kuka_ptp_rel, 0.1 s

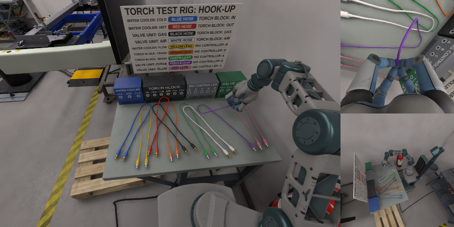R joints 115 -100 30 71 -18 60 12, 512 -227 169, 32 7 -94, 93 -19 31, 8, tips 0 -19 155, 17 0 155, 0 9 150, -8 0 150. Torso joints 578. Base. Head -6 49. Camera 17 155 688, 66 -7 -75, -10 -100 0

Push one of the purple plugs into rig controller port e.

PTP_REL {A1 1.43, A2 -1.76, A3 -0.21, A4 0.87, A5 1.13, A6 -3.90, A7 -7.82}
GRIP(0.0)
